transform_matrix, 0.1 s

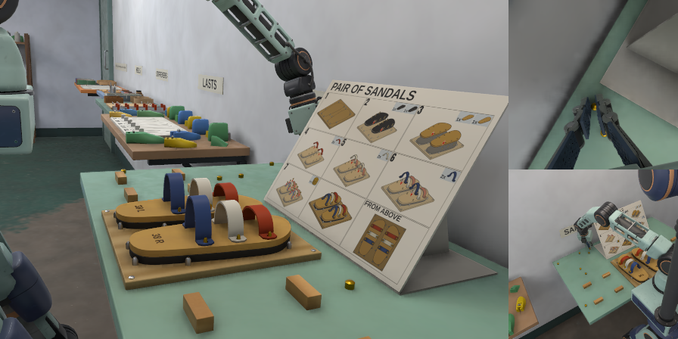R 718 60 23, 24 -25 -94, -72 -70 0, 11. Base. Camera 123 -788 283, 42 88 -23, 91 -42 5
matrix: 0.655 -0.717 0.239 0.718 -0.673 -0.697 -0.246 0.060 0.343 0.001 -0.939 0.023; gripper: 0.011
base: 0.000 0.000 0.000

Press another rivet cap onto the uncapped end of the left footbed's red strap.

matrix: 0.623 -0.751 0.220 0.692 -0.707 -0.661 -0.252 0.070 0.335 0.001 -0.942 0.050; gripper: 0.000
